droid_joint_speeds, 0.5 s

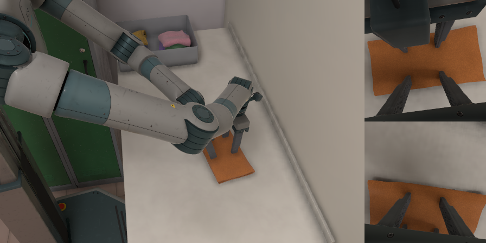R joints 61 16 -88 60 69 -72 -134, 664 -112 21, -4 0 -100, 2 -100 0, 69. L joints 43 -2 -76 74 26 -84 72, 579 -114 25, 27 1 -96, 3 -100 0, 68. Torso joints 936. Base. Camera 258 -855 1029, 20 65 -73, 95 -30 -1

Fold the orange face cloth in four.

[-0.01, -0.01, 0.00, -0.03, 0.00, 0.01, -0.02, 0.46, 0.00, 0.00, 0.00, -0.02, 0.00, 0.01, -0.01, 0.45, 0.000, 0.000, 0.000, 0.000]
